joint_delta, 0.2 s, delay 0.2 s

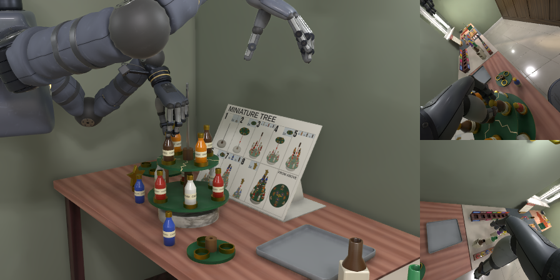R joints 114 60 -85 99 -108 97 -120, 554 -356 1294, 0 0 -100, 90 -45 0, 96, tips 15 -12 123, 21 106 124, 4 106 125, -13 107 122, -28 104 102. L joints 38 24 -33 117 64 -94 -16, 442 55 1048, 0 0 -100, -26 97 0, 12, tips 15 -31 125, 24 -59 126, 6 -58 126, -10 -40 66, -21 -39 60. Torso joints 789. Base. Camera 34 -1324 1409, 35 90 -26, 93 -36 0

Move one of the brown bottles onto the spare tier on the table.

Rt500500500 L500500500500500500500488t501489497i499506498m500504498r500500497l501500497
